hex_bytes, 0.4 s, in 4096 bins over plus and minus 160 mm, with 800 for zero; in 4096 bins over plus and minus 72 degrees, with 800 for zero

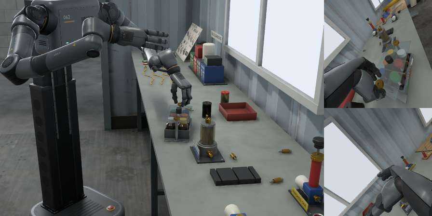R -39 219 1435, 55 22 81, 82 7 -57, 96, tips 17 -13 122, 29 106 123, 6 107 125, -18 107 121. L 84 573 1736, -2 100 0, -70 -1 72, 33, tips 17 -22 124, 26 -72 125, 6 -71 124, -13 -40 67. Base. Camera 692, 0 33 94, 100 0 0

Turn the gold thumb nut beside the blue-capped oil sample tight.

8008008008008008000008008008008008008008008008008008008007E47E97F680980227CA79800800800800800800800800800800800800800800800
